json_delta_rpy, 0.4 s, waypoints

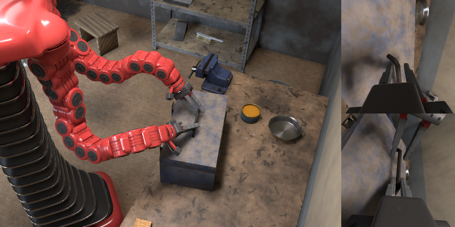R 582 -350 206, 87 28 -40, 48 -31 82, 11. L 630 -278 205, 46 -49 -74, 63 -40 67, 28. Camera 147 -1261 1361, 23 64 -73, 94 -35 0

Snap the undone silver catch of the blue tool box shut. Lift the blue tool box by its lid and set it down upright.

{"right": {"position": {"x": -0.9, "y": -0.5, "z": -1.1}, "rotation": {"roll": 0.0, "pitch": 0.3, "yaw": 0.2}, "grip": 0.00}, "left": {"position": {"x": -0.5, "y": 0.6, "z": -1.5}, "rotation": {"roll": -0.1, "pitch": -0.4, "yaw": 0.0}, "grip": 0.00}}
